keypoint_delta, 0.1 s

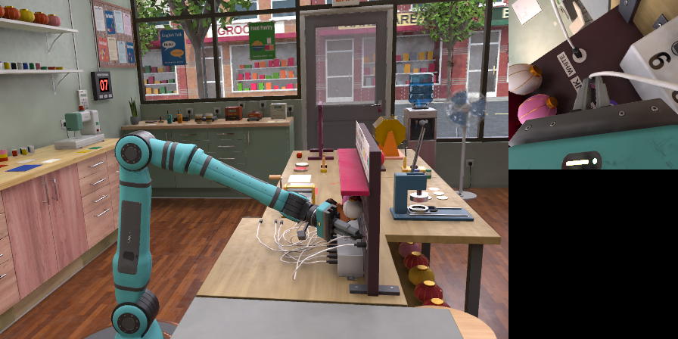R 274 477 1218, 72 20 -67, 6 94 33, 10. Camera 611, -1 22 98, 100 4 0

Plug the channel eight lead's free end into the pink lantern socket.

R513500498501508504500489497
